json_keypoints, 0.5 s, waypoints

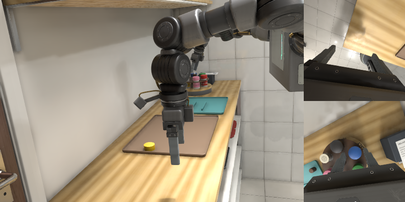R 517 -815 146, 32 -12 -94, -34 -94 0, 54. L 480 540 182, 0 0 -100, 0 -100 0, 110. Base. Camera 383 1220 504, 21 -94 -27, -98 -19 -10
{"right": {"points": [478.3, -800.4, 258.7, 529.7, -779.7, 146.0, 504.5, -849.3, 146.0]}, "left": {"points": [480.0, 540.1, 301.7, 479.9, 475.1, 181.7, 479.9, 605.1, 181.7]}, "base": [0.0, 0.0, 0.000]}

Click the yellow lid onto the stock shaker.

{"right": {"points": [480.4, -800.0, 258.7, 531.5, -779.3, 145.9, 506.5, -848.9, 146.0]}, "left": {"points": [479.5, 542.1, 301.7, 479.5, 477.1, 181.7, 479.5, 607.1, 181.7]}, "base": [0.0, 0.0, 0.133]}
